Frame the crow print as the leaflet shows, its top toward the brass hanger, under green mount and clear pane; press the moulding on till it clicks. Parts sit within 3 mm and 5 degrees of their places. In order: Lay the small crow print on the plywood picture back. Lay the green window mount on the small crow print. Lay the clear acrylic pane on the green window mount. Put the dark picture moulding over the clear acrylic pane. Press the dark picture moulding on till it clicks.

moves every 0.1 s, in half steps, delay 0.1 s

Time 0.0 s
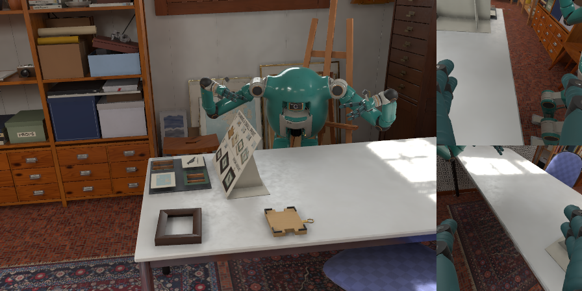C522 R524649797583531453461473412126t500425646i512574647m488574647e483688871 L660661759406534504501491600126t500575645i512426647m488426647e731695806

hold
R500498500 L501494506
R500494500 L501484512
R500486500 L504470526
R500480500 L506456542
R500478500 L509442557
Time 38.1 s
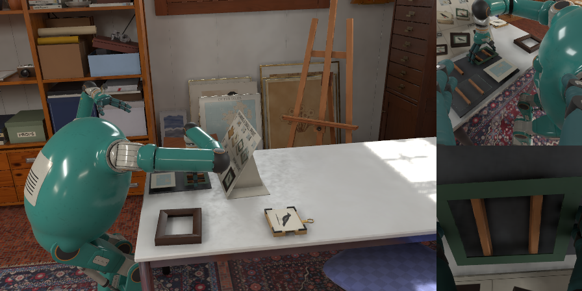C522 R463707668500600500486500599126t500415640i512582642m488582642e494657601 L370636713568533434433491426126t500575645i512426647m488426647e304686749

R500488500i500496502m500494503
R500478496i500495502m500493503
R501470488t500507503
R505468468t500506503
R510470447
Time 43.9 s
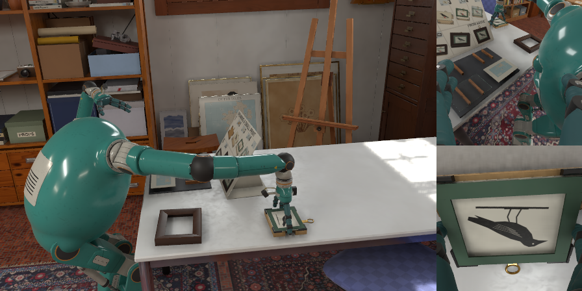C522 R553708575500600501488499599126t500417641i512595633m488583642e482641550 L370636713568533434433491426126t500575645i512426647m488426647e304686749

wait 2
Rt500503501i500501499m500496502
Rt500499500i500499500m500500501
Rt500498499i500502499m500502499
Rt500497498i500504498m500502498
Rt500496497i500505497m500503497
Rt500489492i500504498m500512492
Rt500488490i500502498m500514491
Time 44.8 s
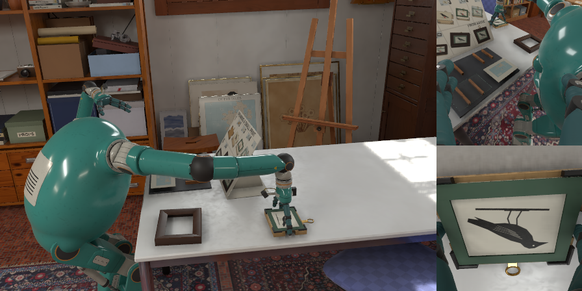C522 R553709575500600501488499599126t500413638i512600631m488586639e482641550 L370636713568533434433491426126t500575645i512426647m488426647e304686749

Rt500490492i500501499
Ri500501499
Ri500499500
R500496500t500499499i500497502
R500490500
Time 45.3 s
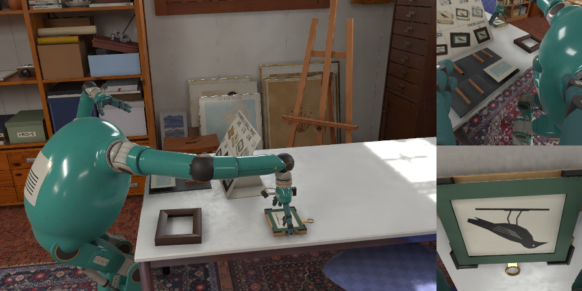C522 R553709575500600501488499599126t500402629i512601630m488599631e482641550 L370636713568534434433491426126t500575645i512426647m488426647e304686749

R498480502
R494472503500498500500
R477468508500496500500
R458468516500494500500
R435472527500490500500
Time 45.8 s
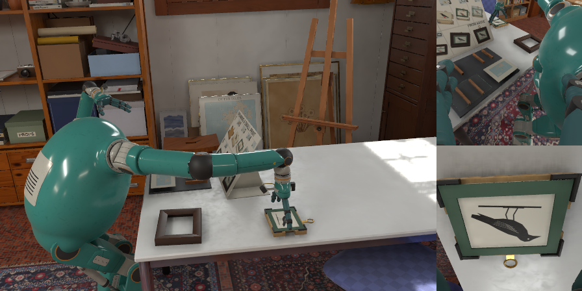C522 R549702577501600501486499599126t500401629i512599631m488599631e479636547 L370636713568534434433491426126t500575645i512426647m488426647e305686749

R413482539500484500500
R400490552500478500500
R393494561502472502500
R392494565502468502500
R394494569500464502500
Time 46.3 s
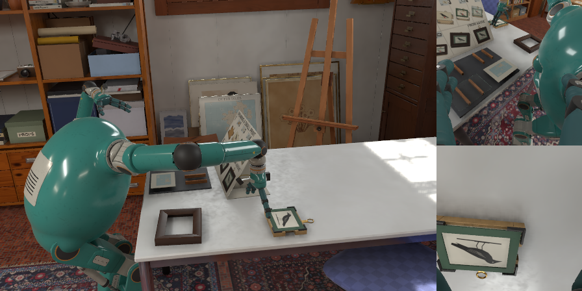C522 R524698589501600500467500594126t500401628i512599631m488599631e469623539 L370636713568533434433491426126t500575645i512426647m488426647e304686749

R398496573500458502500
R399496578502454502500
R401496580502452502500
R403498582500450502500
R405498582500446502500e545544533
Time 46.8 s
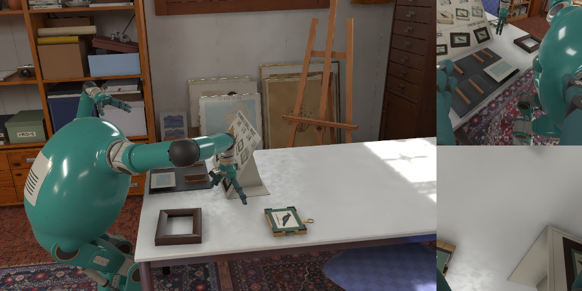C522 R497697609501600500432500574126t500401628i512599631m488599631e472625541 L370636713568534434433491426126t500575645i512426647m488426647e304686749

R406498586500442502500e555550546
R410498589500440500500
R410500589500438500500
R412500591500436502500
R416502593500434502500
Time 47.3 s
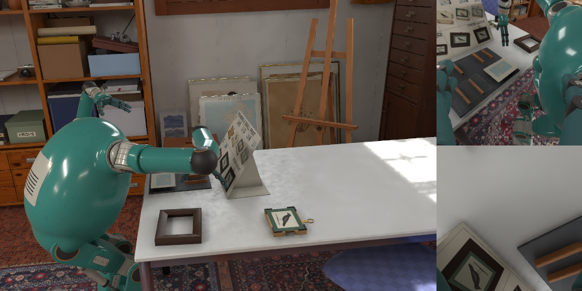C522 R472696632501600500404500526126t500401628i512599631m488599631e488641562 L370636713568534434433491426126t500575645i512426647m488426647e304686749

R417502596500432502500
R419502598500430500500e528540652
R421502598500428500500
R425504601500426500500
R427504603500426500500e483494641
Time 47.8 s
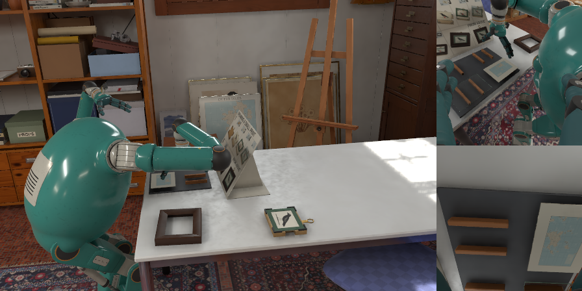C522 R450697658500600500408500462126t500401628i512599631m488599631e494652603 L370636713568534434433491426126t500575645i512426647m488426647e304686749

R428504605500424500500e472482634
R432504605502422500500e458492624
R436504608502420500500
R442504608502420500500
R446506609502420500500
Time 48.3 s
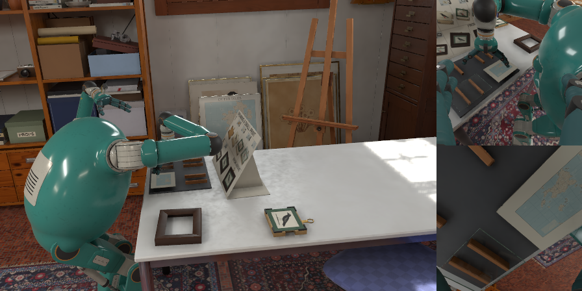C522 R431698686500600499457499410126t500401628i512599631m488599631e482650637 L370636713568534434433491426126t500575645i512426647m488426647e304686749

R455506602502428498500
R467506585502440498500
R479506562502458500500
R490506539502474500500
R496504522502486500500
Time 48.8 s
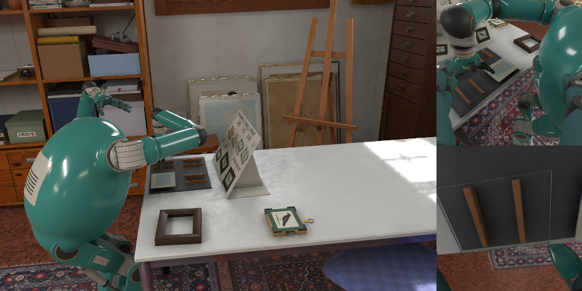C522 R422700708500600499511499401126t500401628i512599631m488599631e469649652 L370636713568534434433491426126t500575645i512426647m488426647e304686749

R499502508
hold
hold
R502504500t500505504i500495503m500496502
R502510502
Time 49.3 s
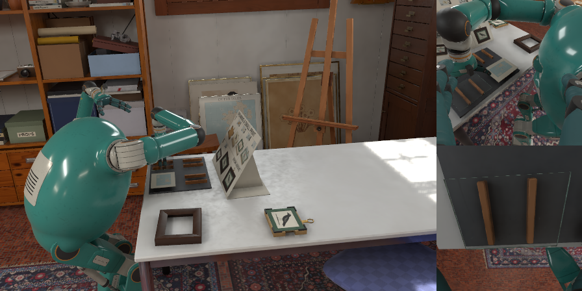C522 R421700710500600500515500401126t500401629i512599631m488599631e468650653 L370636713568534434433491426126t500575645i512426647m488426647e304686749

R502516502t500505504i500495503m500495502
R502522500t500504504i500495503m500495503
R502524500t500504503m500495503
R502524500t500504504i500496503m500495504
R502518502t500505504i500494504m500494504
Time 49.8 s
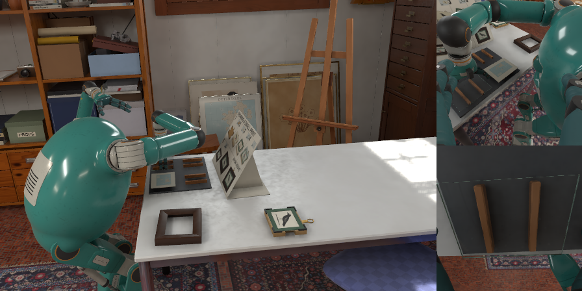C522 R422705710500600500514500401126t500409635i512591636m488591636e468653652 L370636713568533434433491426126t500575645i512426647m488426647e304686749

R502514500t500505504i500494504m500495504
Rt500507505i500494504m500495504
R500502500t500506504i500495503m500495503
Rt500506504i500495503m500494504
Rt500502501i500499500m500498501
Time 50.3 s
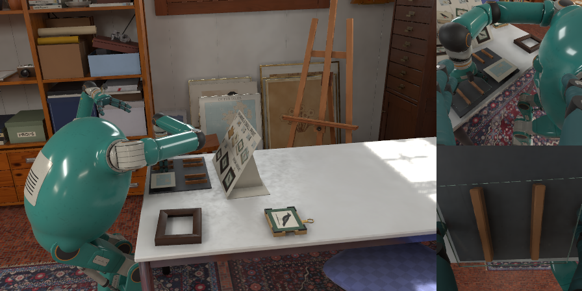C522 R422708711500600500514500401126t500416641i512584640m488585640e468654652 L370636713568534434433491426126t500575645i512426647m488426647e304686749

Rt500505502i500497501m500496502
Rt500507503i500495502m500494503
R500500500t500507503
R500494500m500494503
R500488500
R502478496500504500500
R505470492500510500500
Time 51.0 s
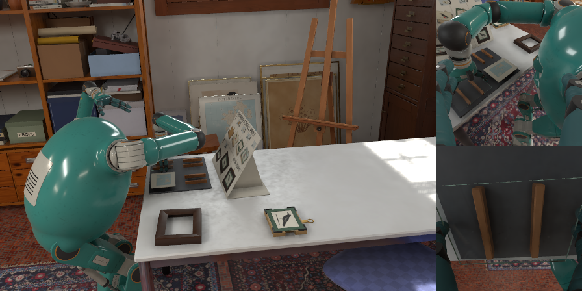C522 R422706711500600500514500401126t500418641i512583640m488584641e469653652 L370636713568533434433491426126t500575645i512426647m488426647e304686749

R512466483500526500500
R521470472500544500500e527482475
R535480454500564500500
R545488436500578502500
R555494421500584502500
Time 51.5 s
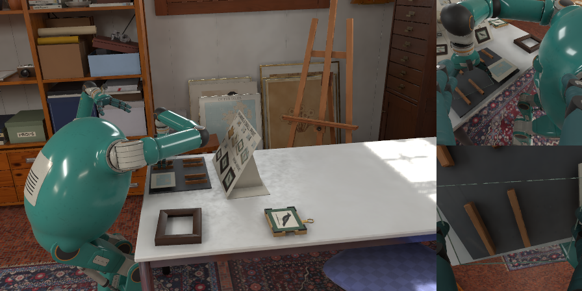C522 R428699702500600500475500403126t500418641i512583640m488584641e477650643 L370636713568533434433491426126t500575645i512426647m488426647e304687749

R562496410500586500500
R567496401500582500500
R570496395500576502500e553496383
R570496395498570502500e546490374
R570496395498568502500e532488373
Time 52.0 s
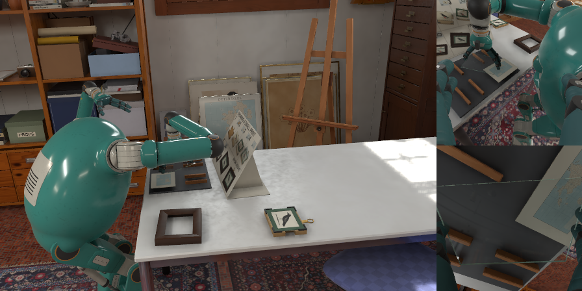C522 R446698677500600501415501447126t500418641i512583640m488584641e492650614 L370636713568533434433491426126t500575645i512426647m488426647e305687749

R568496395498564502500e523486364
R568496393500560500500e509482356
R570498393500556500500e494474354
R572498393498554500500e480464353
R572500395498554502500i500495503e465458357
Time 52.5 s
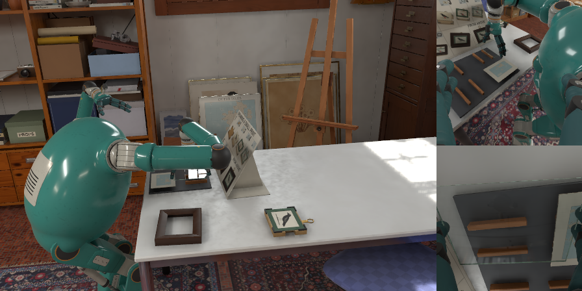C522 R465697648500600501400500501126t500418641i512583640m488584641e493644575 L370636713568533434433491426126t500575645i512426647m488426647e305687749

R573498397500552500500e450450368
R575500397498550500500e439440379
R577500398498550500500
R577502400500548500500
R583500402500548498500
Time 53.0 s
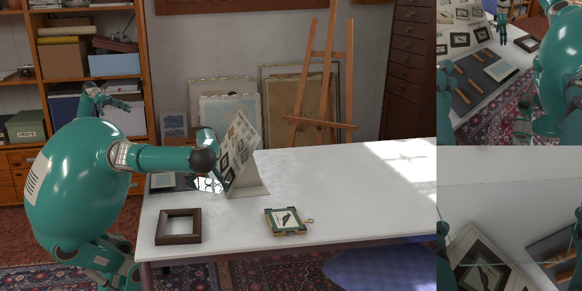C522 R485697621499600500412500548126t500417641i512583641m488584641e476628544 L370636713568533434433491426126t500575645i512426647m488426647e304687749

R586502407498546498500
R590504409498546500500
R594504412500544500500
R596504416500542498500
R599504424500542498500
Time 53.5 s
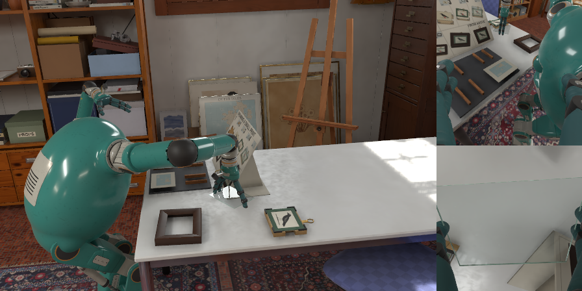C522 R509698596499600500440500580126t500417641i512583641m488584641e466621537 L370636713568533434433491426126t500575645i512426647m488426647e305686749

R604506429500542500500
R609506437498540500500
R612506446498538498500
R607508459498534498500
R596512470498530498500
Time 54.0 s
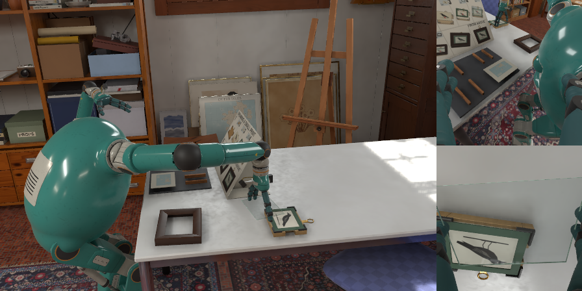C522 R538699579500600500473500596126t500417641i512583641m488584641e475630543 L370636713568533434433491426126t500575645i512426647m488426647e305686749

R576514482498522498500
R553516492500514498500e530528537
R528514499
R510510501498502498500
hold
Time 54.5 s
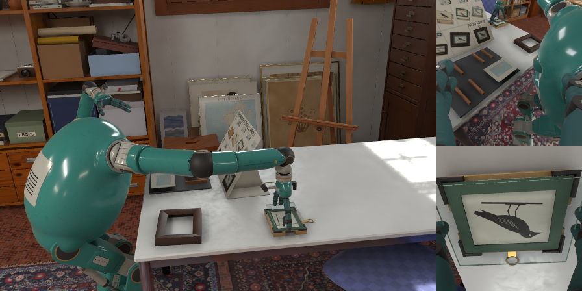C522 R553703575500600500488500599126t500417641i512583641m488584641e482638551 L370636713568534434433491426126t500575645i512426647m488426647e304686749

hold
R500500502500500500500
hold
Ri500505497m500495502
hold
Ri500505497
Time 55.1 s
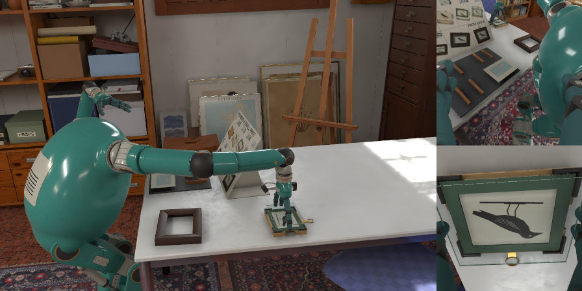C522 R553704576500600500488500599126t500418641i512585640m488584641e482638551 L370636713568534434433491426126t500575645i512426647m488426647e305686749

Rt500504502i500505497m500494503
Ri500505497m500493503
Ri500505497
Ri500505496
Ri500505496m500494503
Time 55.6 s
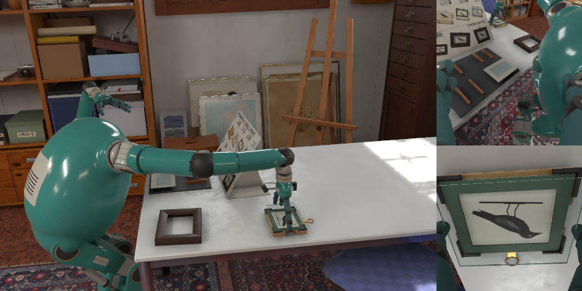C522 R553704576500600500488500599126t500418641i512593636m488584641e482638551 L370636713568533434433491426126t500575645i512426647m488426647e304686749

hold
hold
R500502498500500502500
R500506498500500504500
R500512498499500506500
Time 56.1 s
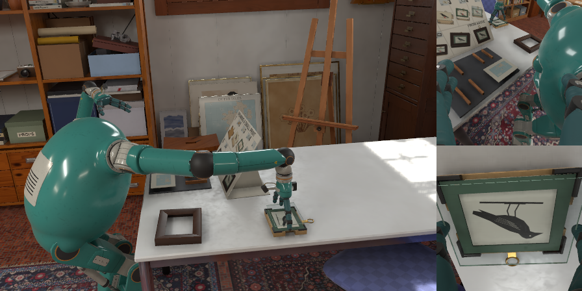C522 R553704575499600500488500599126t500418641i512596632m488584640e483638552 L370636713568533434433491426126t500575645i512426647m488426647e304686749

R500516498499500506500
R500516500
R500516500
R500512500
R500508500
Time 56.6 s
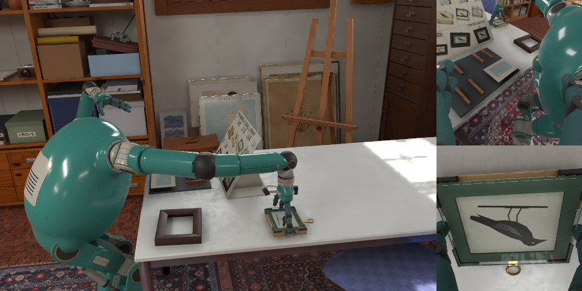C522 R553708575496600499488500599126t500418641i512596632m488584640e484641553 L370636713568533434433491426126t500575645i512426647m488426647e304686749

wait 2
Rt500503501i500501499m500495502
Rt500501501i500501500m500498501
Rt500499500m500501500
Rt500498499i500503499m500502499
Rt500497497i500504497m500503497
Ri500501499
Rt500496497i500497501m500504497
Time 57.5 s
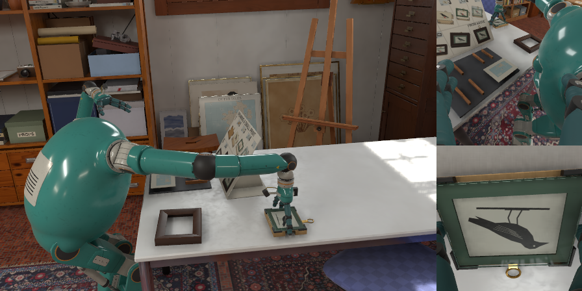C522 R553709575496600499488500599126t500415639i512600630m488587639e484641553 L370636713568533434433491426126t500575645i512426647m488426647e304686749

Rt500494496i500494503
R500498500i500493504
R500486500i500494503
R500470500m500501499
R500448498t500499499i500498501
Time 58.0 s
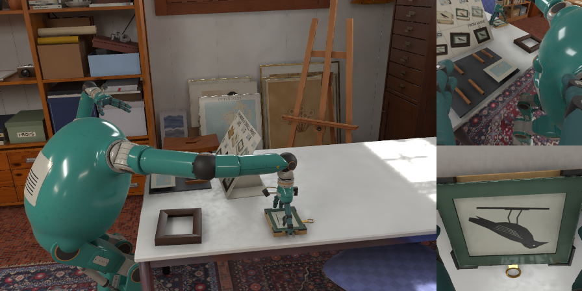C522 R553707575496600499488500599126t500409635i512592635m488590636e484640553 L370636713568534434433491426126t500575645i512426647m488426647e305686749

R500432498
R500424500
R498426502
R498442500
R500462500
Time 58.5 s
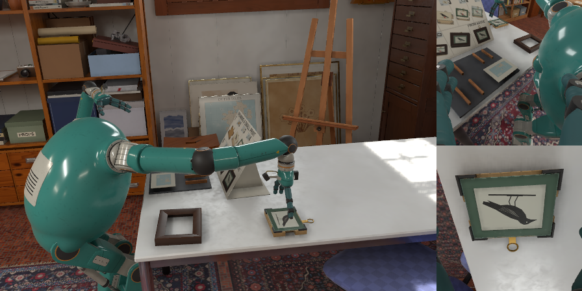C522 R553688575497600500488500599126t500408634i512591635m488591635e483635553 L370636713568534434433491426126t500575645i512426647m488426647e304686749

R500482500
R500494500
hold
hold
hold
R500492500e502494502 L500492500e514498503
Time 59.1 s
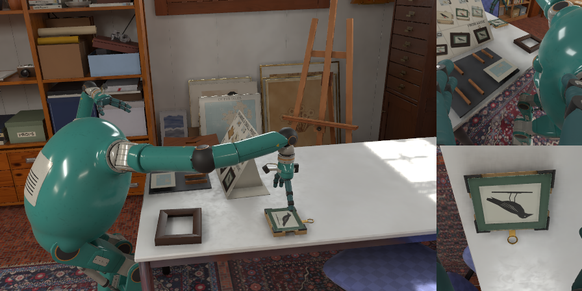C522 R553685575496600499488500599126t500408634i512591635m488591635e484634554 L370636713568534434433491426126t500575645i512426647m488426647e304686749

R500480500e502490502 L498480500e527492507
R500466500e502482502 L498470500e533480508
R500456502e502476504 L500458500500500498500e533468510
R500444500502500498500e501470506 L500448500e531456513
R500450500e501472506 L498452500e525456511
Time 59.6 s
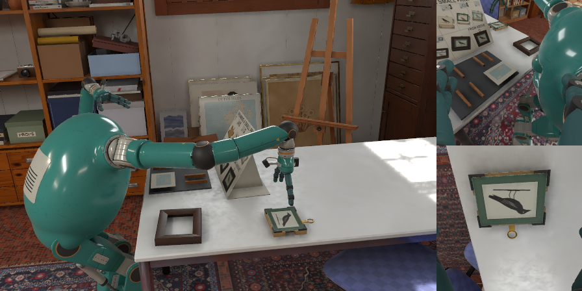C522 R553676575497600500488500599126t500408634i512591635m488591635e484629555 L370628713568533434433492426126t500575645i512426647m488426647e312680752

R500458498e501472506 L498460498e518462504
R500462500e501470506 L500462498e516464500
R500456500e499466506 L500458500e516460500
R500458500e499464508 L498458500502500498500e514462498
R500458500e497464508 L498460500e515462496
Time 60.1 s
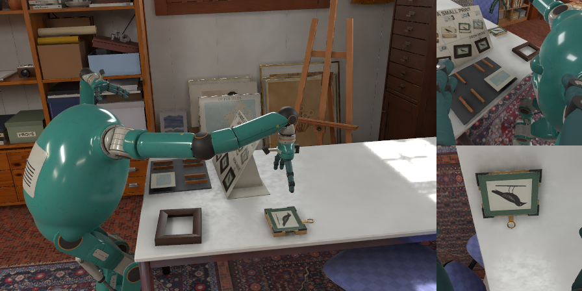C522 R553663575497600501488499599126t500408634i512591635m488591635e484620556 L370616713568533434433492426126t500575645i512426647m488426647e317669753

R500458502e497462508 L498458500e515462496
R500456500500500498500e497460510 L500458500e515460494
R500458500e495462512 L500460500e513462489
R500456500e496458518 L498458500e513460487
R500458500e495456524 L500458500e514460485
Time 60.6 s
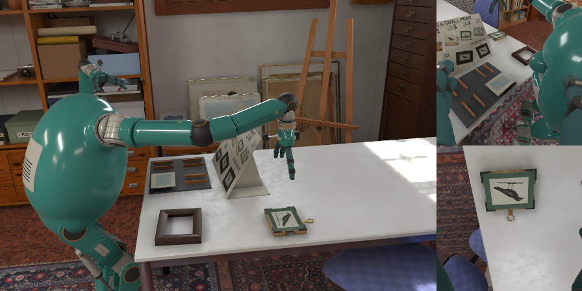C522 R553652575498600501488499599126t500408634i512591635m488591635e483609560 L369605713568533434433493427126t500575645i512426647m488426647e321658751

R500462500e495454530 L500460500e514462483
R500474500498500502500e494456540 L502468502500498502500e513468477
R500486500e492456553 L504480502498498502500e511478471
R500502502498500504500e497474548 L506496505498500504500e508492479
R500510502e501492526 L506504505
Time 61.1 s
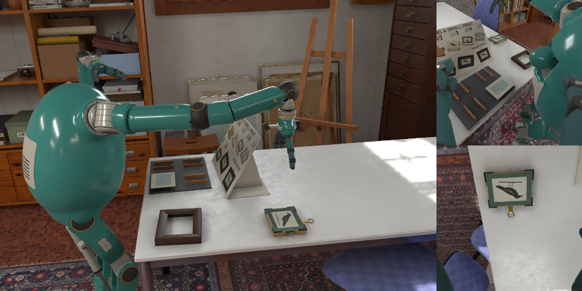C522 R553644575497600501488499599126t500408634i512591635m488591635e481598571 L370596713568533434433492426126t500575645i512426647m488426647e324651745

hold
hold
hold
hold
B498503500
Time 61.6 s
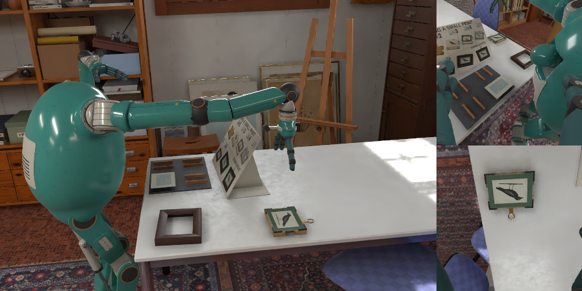C522 R553646575496600500488500599126t500408634i512591635m488591635e481599572 L370597713567534434433491426126t500575645i512426647m488426647e324651745

B494510501
B490518502
B489520503
B491516502
B496508501
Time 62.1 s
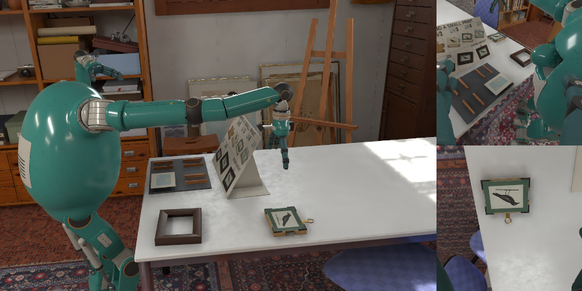C522 R545645580496600500487500599126t500408634i512591635m488591635e473599576 L362597717568534435433491426126t500575645i512426647m488426647e315651748

hold
hold
hold
hold
hold
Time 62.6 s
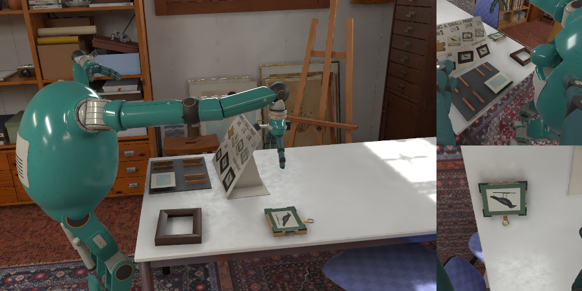C522 R545646580496600500487500599126t500408634i512591635m488591635e473599576 L362597717568534435433491426126t500575645i512426647m488426647e315651749

hold
hold
R490504503500510502500t500507506i500493506m500492506
R473506507502522504500t500511508i500489508m500488508
R455512509503540506500t500512508i500489508m500488508
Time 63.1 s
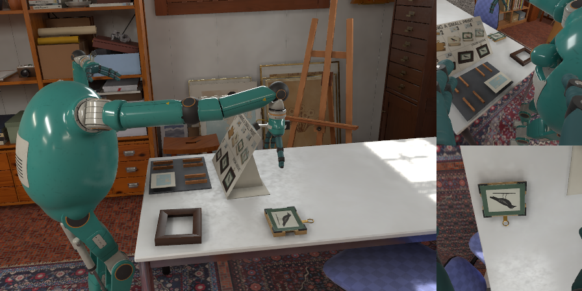C522 R543646581495600500492500600126t500411637i512588638m488588638e472602571 L361597717568534435433491426126t500575645i512426647m488426647e315651749

R436516513503556510500t500513507i500487507m500488507
R418522515504570515500t500511504i500487504m500489504
R408526514508580517500t500509503i500488503m500489503
R404528509510582515500t500505501i500489501m500489501e449528400
R407530505513582514500t500503500i500487500m500487500e441514399
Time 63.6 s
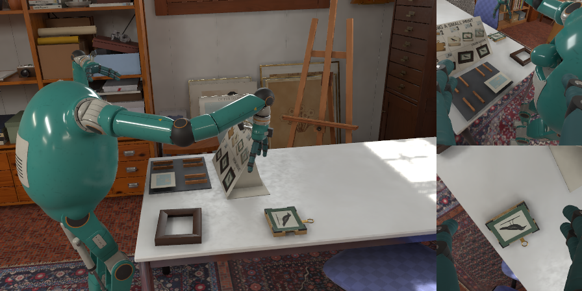C522 R523652584487599509550499587123t500429646i512569646m488569647e463613547 L361597717568534435433491426126t500575645i512426647m488426647e315651749

R415528502515576514500t500504500i500488500m500489500e434506406
R426528498515568510500t500510500i500488500m500489500e433506416 L500500500
R430530496515564510500t500510500i500488500m500488500e436528430
R432530492515564508500t500509499i500488500m500488500e427548435
R433532484513564506500t500508499i500488500m500488500e418554438
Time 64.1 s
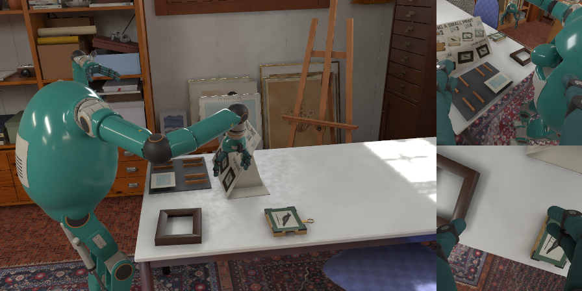C522 R501659584490596527592499538093t500440646i512550647m488551647e445619525 L361597717568534435433491426126t500575645i512426647m488426647e315651749

R432536480514566504500t500508500i500495500m500490500e406558441
R423544471516574502500t500509500i500495500m500495500
R416550462518582500500t500510500i500497500m500497500
R413558452519588496500t500511500i500497500m500498500
R416560446519590494500t500501500i500497500m500497500
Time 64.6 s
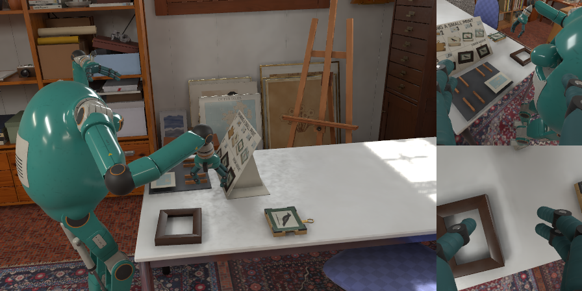C522 R482671577514591540595499470070t500453646i512540647m488540647e409638511 L361597717568534435433491426126t500575645i512426647m488426647e315651749

R418562440517590492500t500512499i500488499m500488499
R421564437513588489500t500501500i500499500m500499500
R423566435512584487500t500514498i500492499m500493499e302564576
R429566435508580485500t500499500i500505500m500506500
R440558443505570489500m500505500
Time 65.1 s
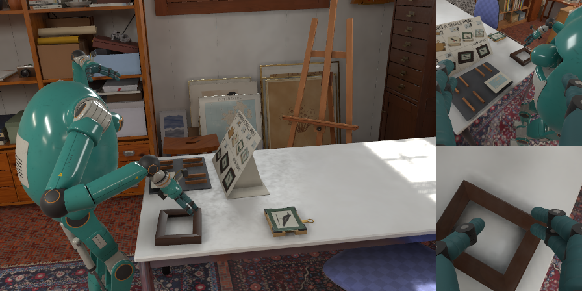C522 R461688559552582524543500410052t500464645i512533646m488533646e357655525 L361597717568534435433491426126t500575645i512426647m488426647e315651748

R453548454503556490500
R469536470501536494500
R482524482500520498500
R493512491500510498500
hold
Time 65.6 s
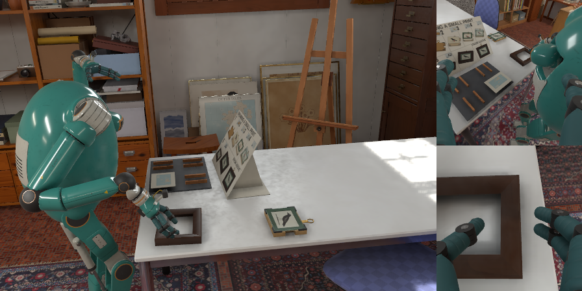C522 R452697549563578504506500400061t500460645i512538646m488539646e342660543 L361597717568534435433491426126t500575645i512426647m488426647e315651748

R500500500
hold
Rt500503500i500497500m500497500
R502504500t500505500i500495500m500495500
R504508500t500505500
R506512503t500505500i500495500m500495500
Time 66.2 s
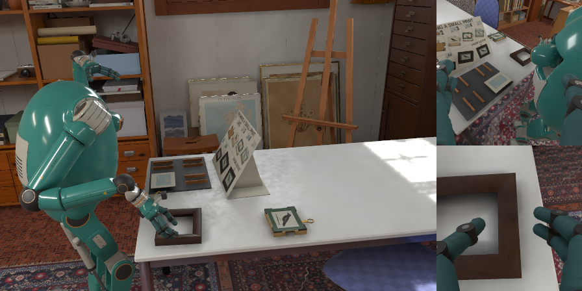C522 R452698549563578503505500400055t500463645i512535646m488536646e342660543 L361597717568534435433491426126t500575645i512426647m488426647e315651748

R506518503t500505500i500495500m500495500
R508522503t500505500i500495500m500495500
R508524503t500505500i500496500m500495500
R508524503t500505500i500496500m500495500
R504522500t500505500i500496500m500495500
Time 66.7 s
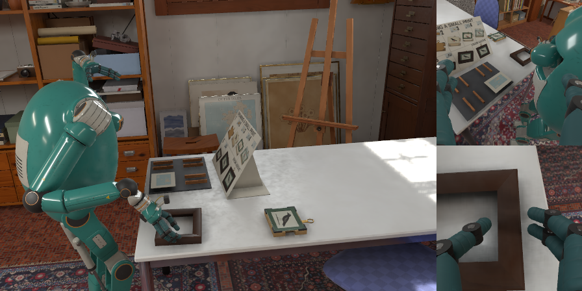C522 R454703550563577503505500400041t500471645i512529646m488529646e343663545 L361597717568534435433491426126t500575645i512426647m488426647e315651748

R504516500t500505500i500496500m500495500
R502512500t500505500i500496500m500495500
Rt500505500i500496500m500495500
R500502500t500500501i500496500m500495500
Rt500499500i500496500m500501500
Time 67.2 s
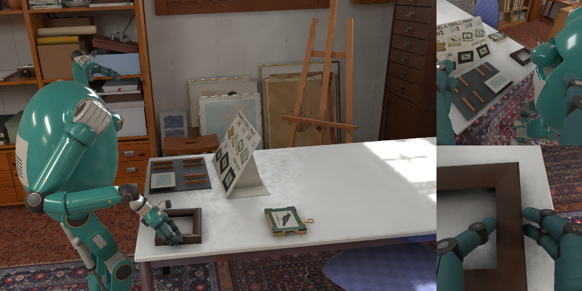C522 R455707550563578503505500400030t500476646i512523646m488523647e344664546 L361597717568534435433491426126t500575645i512426647m488426647e315651748

Rt500506498i500497499m500496499
Rt500520492i500488496m500487495
Rt500531485i500479492m500477491
Rt500533483i500476490m500474489
hold
Ri500476490
R500496500t500531484
R500494500
R500488500
